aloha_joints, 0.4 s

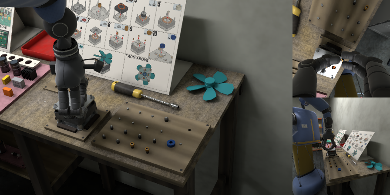R joints 120 22 -121 120 -61 15 -74, 629 -43 64, -1 -1 -100, -20 -98 1, 1, tips 0 -13 159, 15 9 160, -15 12 162. Torso joints 574. Camera 787 -917 766, 2 79 -62, 99 -9 -7
[2.096, 0.384, -2.113, 2.099, -1.060, 0.263, -1.287, 0.01, 0.000, -0.013, 0.159, 0.015, 0.009, 0.160, -0.015, 0.012, 0.162, 0.574]

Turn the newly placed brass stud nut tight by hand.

[2.063, 0.410, -2.065, 2.104, -1.113, 0.252, -0.590, 0.00, 0.000, -0.005, 0.155, 0.015, 0.004, 0.158, -0.015, 0.006, 0.157, 0.573]
